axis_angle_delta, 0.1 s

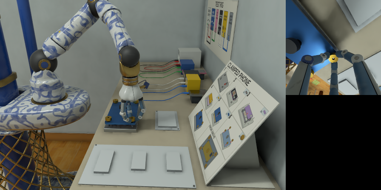R 450 -152 56, 1 1 -100, 35 -94 0, 19, tips 0 -18 146, 18 5 146, -12 10 145. Base. Camera 532 -991 505, -4 92 -38, 100 4 -1

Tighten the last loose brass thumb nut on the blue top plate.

position: 0.1 -0.1 0.2; rotation: 0.00 0.00 -1.00 6.4; gripper: 0.3; thumb: 0.1 2.4 -1.4; index: -3.3 -0.9 -2.1; middle: 1.8 -2.3 -1.8
base: 0.0 0.0 0.0
